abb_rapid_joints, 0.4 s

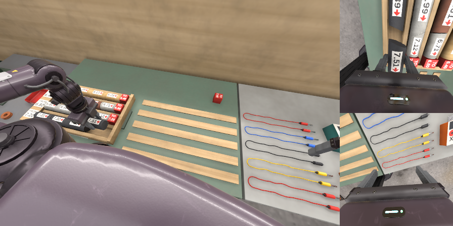R joints -16 128 11 117 -65 28 132, 408 -367 257, 0 0 -100, -1 -100 0, 110. L joints 80 116 -97 123 -75 -5 18, 232 479 110, 0 -1 -100, 98 21 0, 47. Torso joints 779. Base. Head 26 57. Camera 116 32 652, 49 24 -84, 43 -90 0
T_ROB_R: MoveAbsJ [-16.0,127.5,11.4,116.6,-65.2,28.0,132.5], vmax, fine, tool0;
T_ROB_R: g_MoveTo 110.0;
T_ROB_L: MoveAbsJ [80.3,116.2,-96.9,123.4,-74.6,-4.5,18.3], vmax, fine, tool0;
T_ROB_L: g_MoveTo 46.9;
Set_torso [778.5];
Set_base [0.0,0.0,0.0];
Set_head [25.8,56.9];

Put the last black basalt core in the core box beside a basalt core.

T_ROB_R: MoveAbsJ [-15.8,127.6,11.4,116.5,-65.3,28.2,132.4], vmax, fine, tool0;
T_ROB_L: MoveAbsJ [73.2,119.0,-93.6,121.2,-70.1,-2.2,13.5], vmax, fine, tool0;
T_ROB_L: g_MoveTo 30.0;
Set_torso [777.3];
